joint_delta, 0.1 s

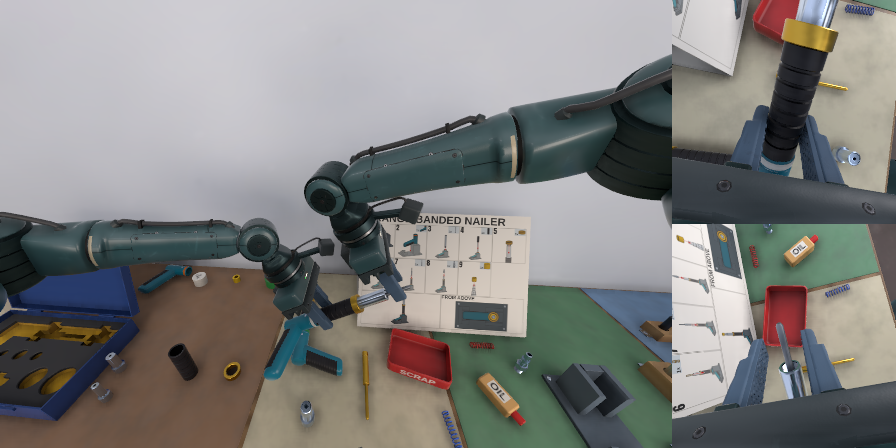R joints 122 3 -116 91 115 -101 -15, 414 -71 240, 0 -54 -84, -100 0 0, 32. L joints 94 44 -101 112 104 -53 -28, 415 53 145, 0 -53 -85, -100 0 0, 29. Torso joints 337. Base. Camera 120 8 530, 86 8 -50, 9 -100 0

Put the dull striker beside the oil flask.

R498504495509497509504500 L501500501500502498500472 B500500500
